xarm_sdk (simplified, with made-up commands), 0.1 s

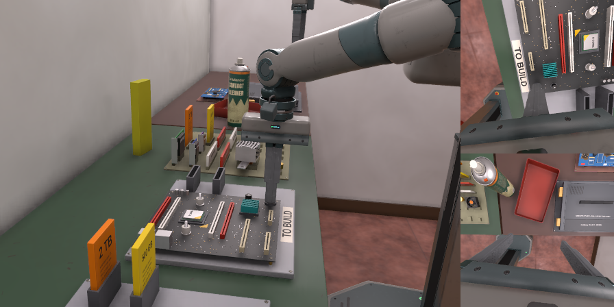R 473 -298 271, 0 0 -100, 0 -100 0, 128. L 399 522 38, 0 1 -100, 99 13 0, 0. Base. Camera 266 1342 411, 25 -91 -33, -96 -27 3
right.set_servo_cartesian([473.0, -297.8, 270.6, -179.9, 0.0, 0.0])
right.set_gripper_position(850)
left.set_servo_cartesian([399.4, 522.4, 37.7, 179.8, -0.3, 97.7])
left.set_gripper_position(0)
base.move(0.0, 0.0, 0.0)

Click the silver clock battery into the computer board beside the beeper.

right.set_servo_cartesian([474.1, -297.1, 270.4, -180.0, 0.2, 0.0])
left.set_servo_cartesian([398.7, 522.1, 21.4, 180.2, 0.0, 97.7])
left.set_gripper_position(1)
base.move(0.0, -0.1, 0.0)
